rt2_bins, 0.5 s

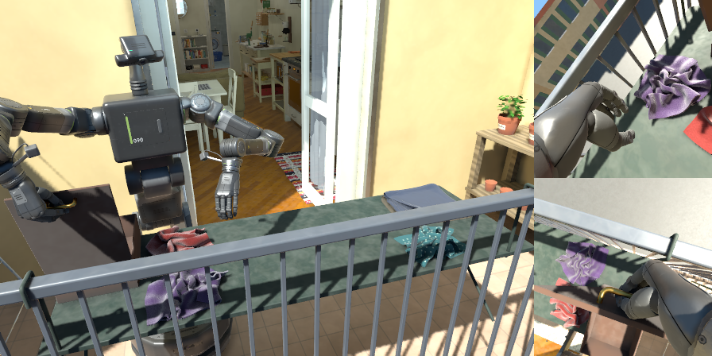R 536 -264 1141, -58 52 -62, 70 -6 -71, 0, tips 15 46 122, 19 53 126, 4 46 123, -12 47 121, -27 49 110. L 464 194 982, 0 0 -100, -86 51 0, 31, tips 15 -23 124, 21 -69 126, 4 -70 125, -12 -70 121, -27 -73 110. Base. Camera 1576 -33 1623, -86 30 -42, 34 94 -4

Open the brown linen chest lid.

0 132 128 126 129 132 128 255 128 128 128 128 128 128 128 128 128 128 128 128 128 128 128 128 128 128 128 128 128 172 128 128 128 128 128 128 128 128 128 128 128 128 128 128 128 128 128 128
